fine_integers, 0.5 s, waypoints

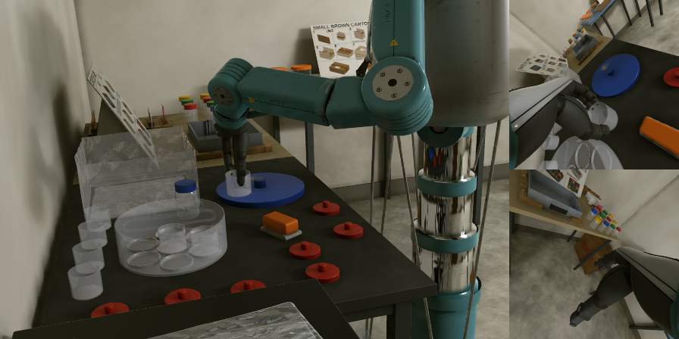R 356 -466 941, 0 0 -100, 100 0 0, 96, tips 15 -12 123, 21 106 124, 4 106 125. L 304 362 911, 0 0 -100, -74 67 0, 43, tips 15 -17 125, 24 -76 125, 6 -75 125. Base. Camera -342 1220 1262, 55 -78 -31, -83 -56 -6
35635,-46618,94147,22212,22206,-17,9600,1502,-1200,12308,2122,10562,12426,404,10631,12533,30391,36214,91070,12784,-28693,32,4339,1537,-1721,12456,2421,-7572,12528,646,-7550,12518,0,0,0

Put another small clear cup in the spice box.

35649,-46614,94151,22214,22206,-20,9600,1500,-1198,12309,2123,10560,12426,403,10630,12534,32892,43571,93469,18862,-25113,38,2841,1612,-2662,12353,2367,-7039,12460,638,-7128,12435,0,3,0
